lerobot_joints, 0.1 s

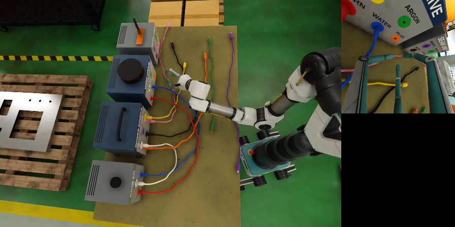R joints 11 -8 25 104 -44 -60 97, 509 -583 73, 41 -74 -53, -64 -65 41, 33, tips 0 -23 199, 20 11 199, -20 12 200. Torso joints 409. Base. Camera 541 16 1089, 2 -34 -94, -96 27 -12
{"j1.pos": 10.5, "j2.pos": -7.6, "j3.pos": 25.3, "j4.pos": 104.4, "j5.pos": -43.8, "j6.pos": -60.3, "j7.pos": 97.1, "grip.pos": 19, "thumb_x.pos": 0.0, "thumb_y.pos": -22.9, "thumb_z.pos": 199.3, "index_x.pos": 19.8, "index_y.pos": 11.3, "index_z.pos": 199.3, "middle_x.pos": -20.1, "middle_y.pos": 11.7, "middle_z.pos": 199.5, "t1.pos": 408.9, "forward.pos": 0.0, "left.pos": 0.0, "turn_left.pos": 0.0}

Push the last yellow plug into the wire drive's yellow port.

{"j1.pos": 16.0, "j2.pos": -9.2, "j3.pos": 27.7, "j4.pos": 99.5, "j5.pos": -53.9, "j6.pos": -66.9, "j7.pos": 105.6, "grip.pos": 19, "thumb_x.pos": 0.0, "thumb_y.pos": -22.8, "thumb_z.pos": 199.3, "index_x.pos": 19.3, "index_y.pos": 11.2, "index_z.pos": 199.1, "middle_x.pos": -20.3, "middle_y.pos": 11.1, "middle_z.pos": 199.6, "t1.pos": 409.2, "forward.pos": 0.1, "left.pos": 0.1, "turn_left.pos": 0.0}
